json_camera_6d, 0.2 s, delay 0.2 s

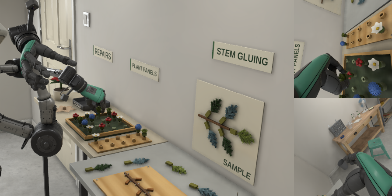R -217 -71 886, 87 45 -19, -37 35 -86, 96, tips 15 -12 123, 21 106 124, 4 106 125, -13 107 122, -28 104 102. L -213 57 1604, 10 67 73, -97 -9 22, 8, tips 16 -29 124, 16 -59 125, 7 -44 63, -10 -43 56, -22 -41 51. Base. Camera 1414, 3 -96 -28
{"right": {"position": [-0.217, -0.071, 0.886], "rotation": [0.323, -0.821, -0.471, -0.370, 0.348, -0.861], "gripper": 0.096, "thumb": [0.015, -0.012, 0.123], "index": [0.021, 0.106, 0.124], "middle": [0.004, 0.106, 0.125], "ring": [-0.013, 0.107, 0.122], "little": [-0.028, 0.104, 0.102]}, "left": {"position": [-0.213, 0.057, 1.604], "rotation": [-0.219, 0.734, -0.643, -0.970, -0.094, 0.223], "gripper": 0.008, "thumb": [0.016, -0.029, 0.124], "index": [0.016, -0.059, 0.125], "middle": [0.007, -0.044, 0.063], "ring": [-0.010, -0.043, 0.056], "little": [-0.022, -0.041, 0.051]}, "base": [0.000, 0.000, 0.000]}

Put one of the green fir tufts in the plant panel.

{"right": {"position": [-0.216, -0.071, 0.886], "rotation": [0.323, -0.821, -0.471, -0.370, 0.348, -0.861], "gripper": 0.096, "thumb": [0.015, -0.012, 0.123], "index": [0.021, 0.106, 0.124], "middle": [0.004, 0.106, 0.125], "ring": [-0.013, 0.107, 0.122], "little": [-0.028, 0.104, 0.102]}, "left": {"position": [-0.227, 0.086, 1.620], "rotation": [-0.219, 0.735, -0.642, -0.971, -0.100, 0.216], "gripper": 0.000, "thumb": [0.017, -0.046, 0.119], "index": [0.019, -0.042, 0.119], "middle": [0.007, -0.044, 0.063], "ring": [-0.010, -0.043, 0.055], "little": [-0.022, -0.042, 0.051]}, "base": [0.000, 0.000, 0.000]}
